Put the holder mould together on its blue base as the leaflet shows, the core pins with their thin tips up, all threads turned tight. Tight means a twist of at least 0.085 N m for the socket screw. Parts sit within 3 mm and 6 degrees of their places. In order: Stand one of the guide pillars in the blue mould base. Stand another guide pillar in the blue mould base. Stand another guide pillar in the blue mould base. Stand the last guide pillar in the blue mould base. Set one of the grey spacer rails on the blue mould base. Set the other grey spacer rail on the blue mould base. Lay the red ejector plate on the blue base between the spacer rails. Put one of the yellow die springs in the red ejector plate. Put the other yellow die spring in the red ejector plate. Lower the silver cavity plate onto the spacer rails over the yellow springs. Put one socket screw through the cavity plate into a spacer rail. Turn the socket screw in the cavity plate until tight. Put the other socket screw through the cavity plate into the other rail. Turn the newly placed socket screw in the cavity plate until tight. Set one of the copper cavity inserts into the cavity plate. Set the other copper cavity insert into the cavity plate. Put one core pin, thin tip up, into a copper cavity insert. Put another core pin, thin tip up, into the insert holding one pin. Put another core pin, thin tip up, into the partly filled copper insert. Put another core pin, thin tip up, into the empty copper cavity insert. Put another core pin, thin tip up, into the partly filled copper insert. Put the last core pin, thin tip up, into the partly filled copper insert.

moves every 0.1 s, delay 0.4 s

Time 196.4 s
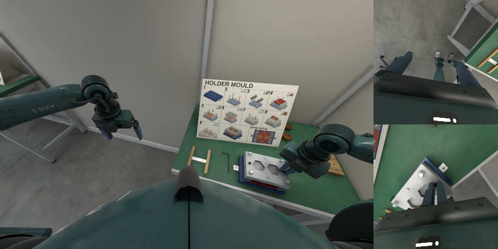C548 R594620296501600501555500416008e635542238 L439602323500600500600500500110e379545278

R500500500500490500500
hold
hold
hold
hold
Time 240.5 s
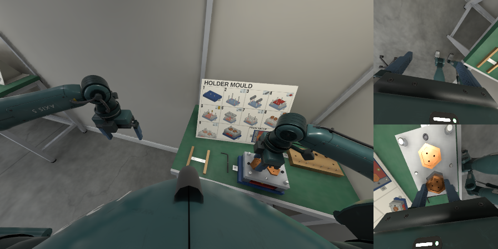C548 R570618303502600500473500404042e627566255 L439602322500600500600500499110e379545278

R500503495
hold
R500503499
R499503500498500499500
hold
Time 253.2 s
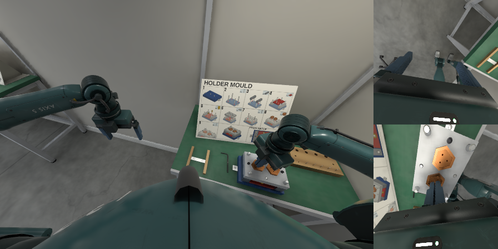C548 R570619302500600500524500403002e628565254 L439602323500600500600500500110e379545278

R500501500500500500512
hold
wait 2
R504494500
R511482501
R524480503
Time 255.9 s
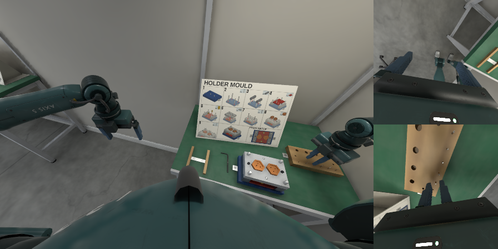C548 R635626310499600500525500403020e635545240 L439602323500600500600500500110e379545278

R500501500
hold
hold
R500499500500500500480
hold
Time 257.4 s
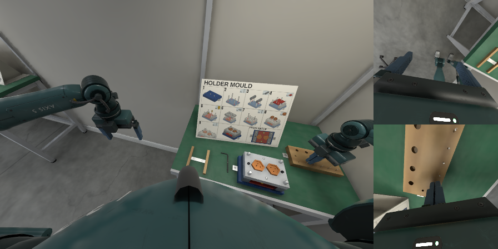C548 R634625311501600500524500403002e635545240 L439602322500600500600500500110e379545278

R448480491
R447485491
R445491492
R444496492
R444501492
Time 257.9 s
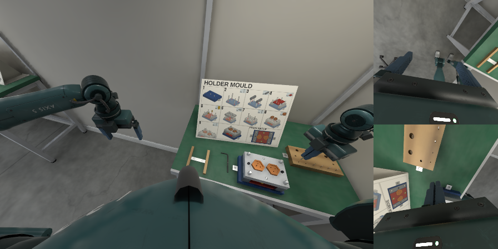C548 R611611307501600500524500403002e635539238 L439602323500600500600500500110e379545278

R447505492e491535525
R458511493
R471514496
R485511497
R495504499
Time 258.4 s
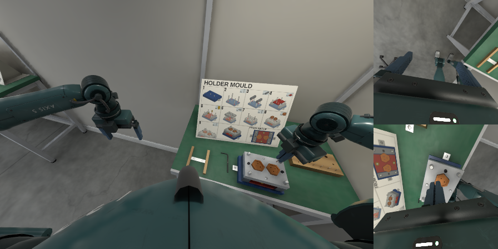C548 R582609302501600500524500403002e633554247 L439602323500600500600500499110e379545278

hold
hold
hold
R501501500
R501502500
R500504500
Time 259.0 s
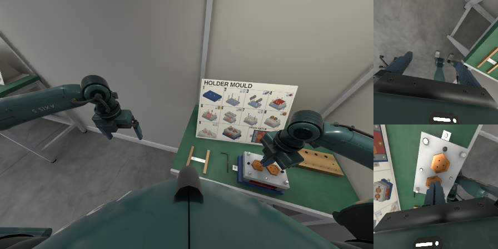C548 R574613301500600500524500403002e630560251 L439602323500600500600500499110e379545278

R500505500
R500506500
R500506500
R500506500
R500506500
R500506499
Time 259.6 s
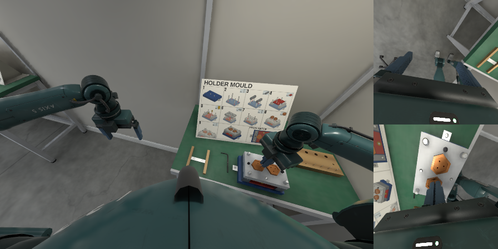C548 R574615301500600500524500403002e630561251 L439602323500600500600500500110e379545278

R500506499
hold
R500501500
R500500500
hold
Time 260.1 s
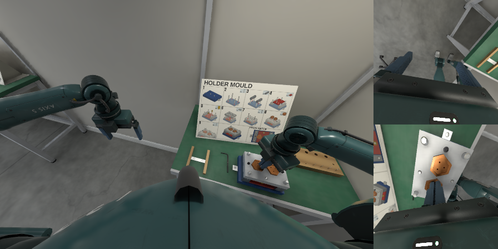C548 R574619301500600500524500403002e630562250 L439602322500600500600500500110e379545278

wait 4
R500500500500500500512
hold
hold
hold
R503493501
R508481501
R520480502
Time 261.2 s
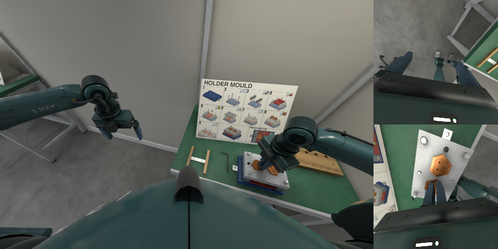C548 R574619301500600500524500403014e630562250 L439602323500600500600500500110e379545278

R536491504
R546501505500500500503
R550504506
R550504506
R550504506
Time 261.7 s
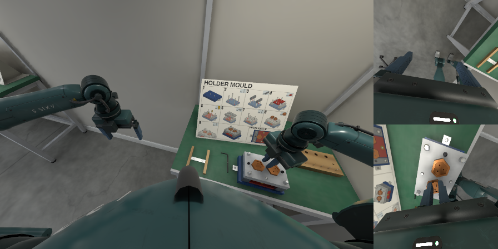C548 R580612301500600500524500403014e633553246 L439602323500600500600500500110e379545278

R549504506
R549504505
R550504505500500500503
R550504506
R548506506
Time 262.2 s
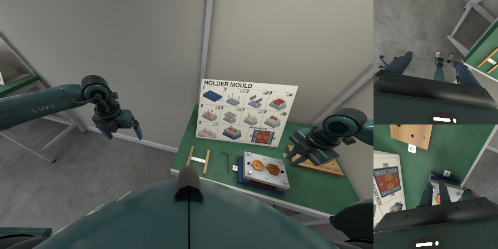C548 R607614305500600500524500403017e635539238 L439602323500600500600500499110e379545278

R547511505
R537518504
R521525502
R508522501
R502511500
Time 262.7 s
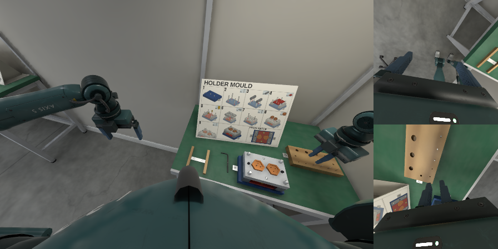C548 R633617308500600500524500403020e635538237 L439602323500600500600500500110e379545278

hold
hold
R500509500
R500517500
R499515500500499500500
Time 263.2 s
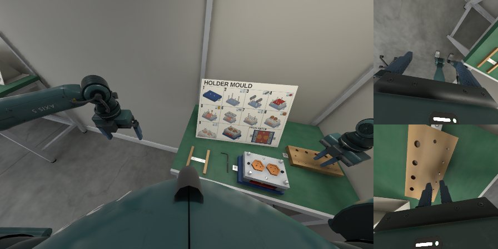C548 R642626309500600500524500403020e635543239 L439602322500600500600500500110e379545278

R499506500
R500501500
hold
R500500500500500500480
hold
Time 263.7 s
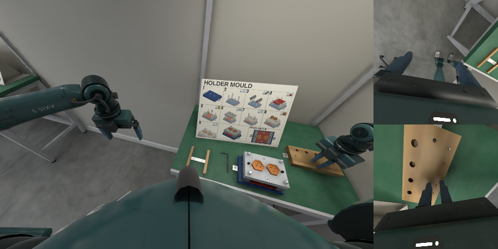C548 R641631309500600500525500403020e635546240 L439602322500600500600500500110e379545278

hold
hold
hold
hold
hold
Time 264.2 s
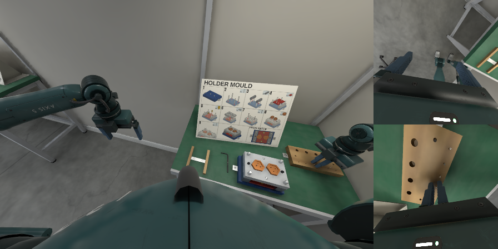C548 R641631309500600500525500403003e635546240 L439602323500600500600500500110e379545278

hold
R500486500
R498473500500499500500
R486469500500494500500
R473474499500488500500
R464478499500484500500
R459480498499482501500
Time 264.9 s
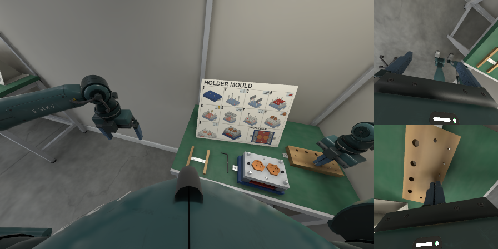C548 R641627309501600501525500403002e635545239 L439602322500600500600500500110e379545278

R457483498499481501500
R456485498500480501500
R456487499500480500500
R456489498500481500500
R455493498500481500500
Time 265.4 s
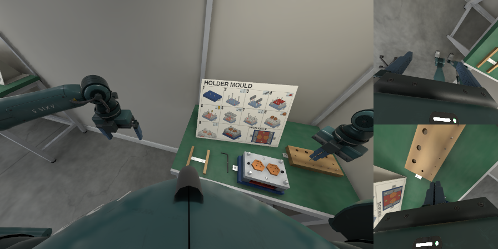C548 R622614308500600500552500415002e635537237 L439602323500600500600500500110e379545278

R455496498499481501500
R454499499499481501500
R454501499500480500500e493529522
R454503498500480500500
R456505498500482500500
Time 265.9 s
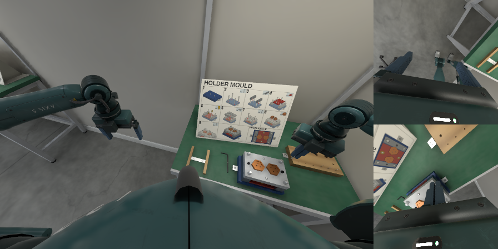C548 R598608307500600500579500439002e635545241 L439602323500600500600500499110e379545278

R464511498500486500500
R475514499500490500500
R488510499
R496504500500498501500
hold
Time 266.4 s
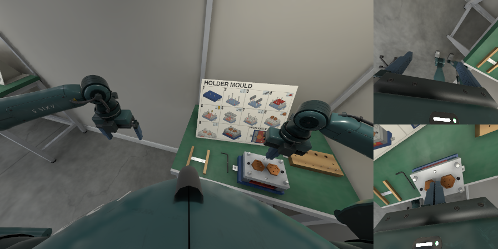C548 R575611306500600500595500468002e629561254 L439602322500600500600500500110e379545278

R500500500500500500500
hold
R501501499
R501502499
R501504499
R500505500
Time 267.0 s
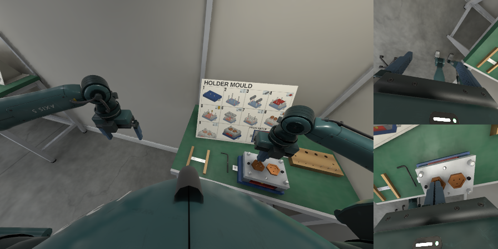C548 R572614306500600500596500473002e628564255 L439602322500600500600500499110e379545278

R500505500
R500506500
R500506500
R500506500
R500506500
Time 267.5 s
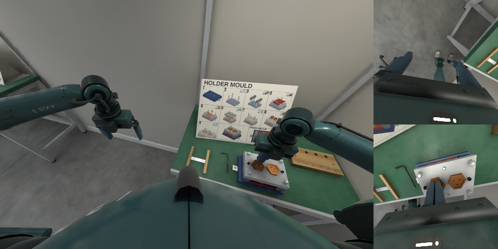C548 R572616305500600500596500473002e628564255 L439602322500600500600500500110e379545278

R500506500
R500504500
hold
hold
R500501500500500500512
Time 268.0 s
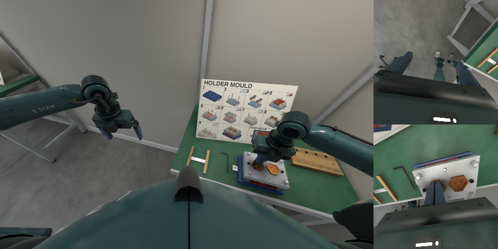C548 R572619305500600500596500473002e628565254 L439602323500600500600500500110e379545278

hold
hold
hold
R502496500
R504482500
R511472501
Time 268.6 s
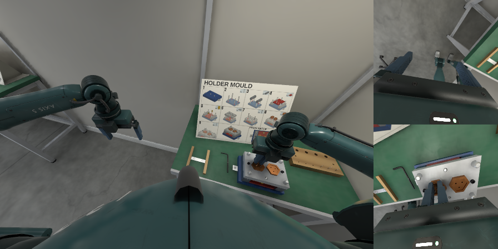C548 R572619305500600500596500473013e628566254 L439602323500600500600500500110e379545278

R527478501
R542492501500500500503
R550504501
R551510501
R551512502
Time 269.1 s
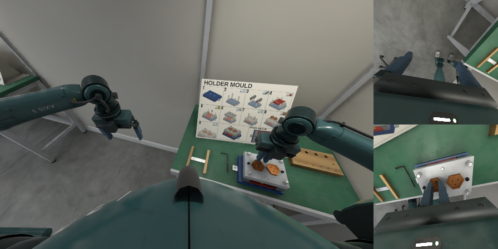C548 R576611306500600501596500473014e630559252 L439602322500600500600500500110e379545278

R551513502
R551513501
R550513501
R550513501
R551513501500500500503
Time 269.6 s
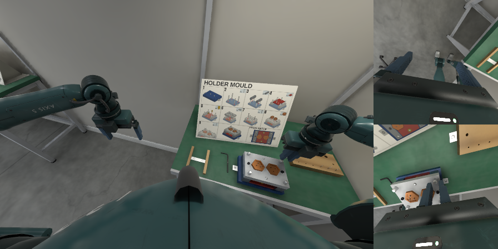C548 R602614306500600500596500473017e635543240 L439602323500600500600500499110e379545278

R550512501
R550512501
R546512501
R538511501
R521506501
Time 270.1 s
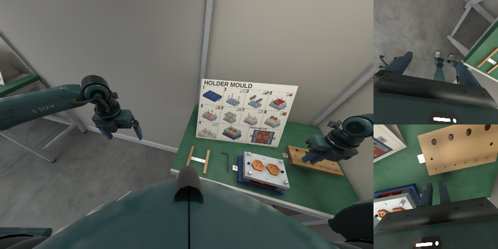C548 R629621307499600500596501473020e635539237 L439602323500600500600500500110e379545278

R506501500
hold
R500500500500501499500
hold
hold
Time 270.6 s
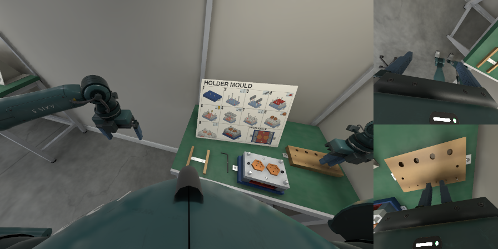C548 R647626307499600500596501473020e635543239 L439602322500600500600500500110e379545278

R499509500
R499517500
R499515500
R500506501500500499500
hold
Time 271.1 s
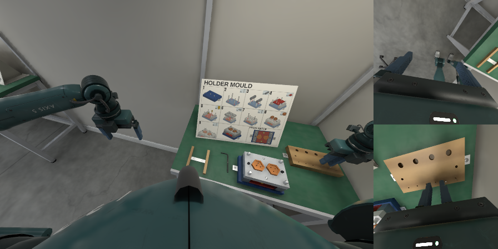C548 R648626308500600500596500472020e635544239 L439602323500600500600500500110e379545278

hold
hold
R500500500500500500480
hold
hold
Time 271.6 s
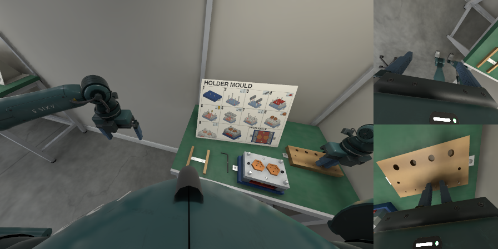C548 R648631308501600500596499472020e635546240 L439602323500600500600500499110e379545278

hold
hold
hold
hold
hold
R500486500
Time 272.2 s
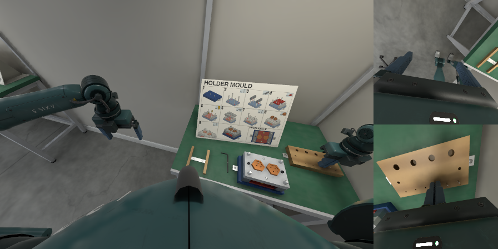C548 R647631308501600500596499472002e635546240 L439602323500600500600500499110e379545278

R496473500
R480471497
R462478493
R451485492
R447489492
R445490491
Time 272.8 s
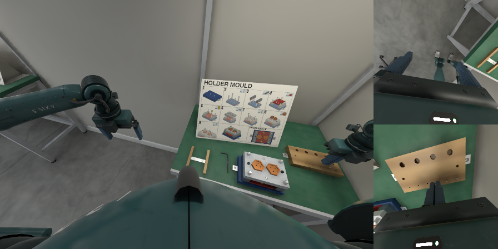C548 R644623307501600500596499472002e635540238 L439602323500600500600500500110e379545278

R445490491
R445490492500500501500
R445491492
R445491491
R447492492
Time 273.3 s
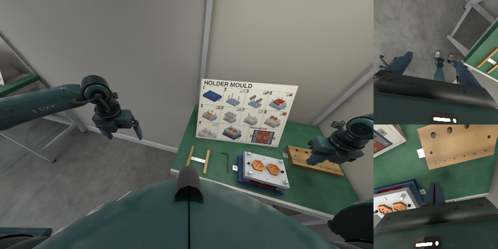C548 R616616303501600500596499472002e635534235 L439602323500600500600500500110e379545278

R457499493
R469506495500500501500
R484507497
hold
hold
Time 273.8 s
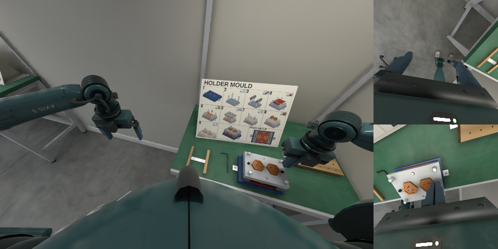C548 R589612298501600500596499472002e635545241 L439602323500600500600500499110e379545278

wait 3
R500501500
R500502500
R500504500
R500505500
R500506500
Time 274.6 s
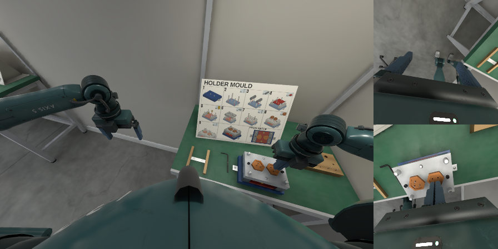C548 R584614297500600500596500472002e634549242 L439602323500600500600500499110e379545278

R500506500
R500506500
R500506500
R500506500
R500506500
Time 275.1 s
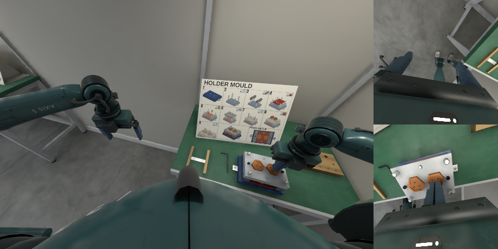C548 R584616297500600500596500472002e634550242 L439602323500600500600500500110e379545278

hold
R500500500
hold
hold
hold
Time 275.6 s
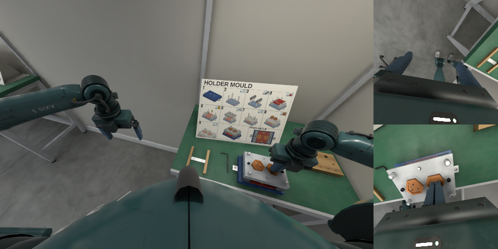C548 R585619297500600500596500472002e634551242 L439602323500600500600500500110e379545278

hold
hold
R500500500500500500512
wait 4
R504490501
R509479501
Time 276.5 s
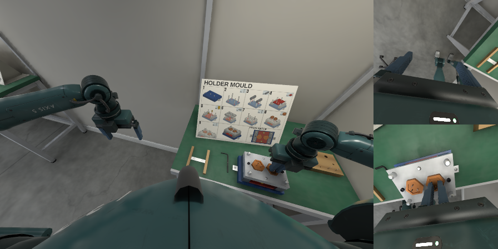C548 R584619297500600500596500472014e634551242 L439602323500600500600500499110e379545278

R524483503
R539496505500500500503
R548505506
R549508505
R549507506
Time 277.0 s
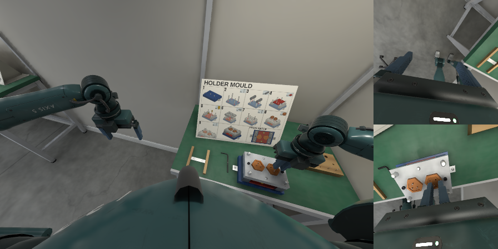C548 R589613298500600500596500472014e635544240 L439602323500600500600500500110e379545278

R549507505
R550508506
R549508506500500500503
R549508505
R548508505
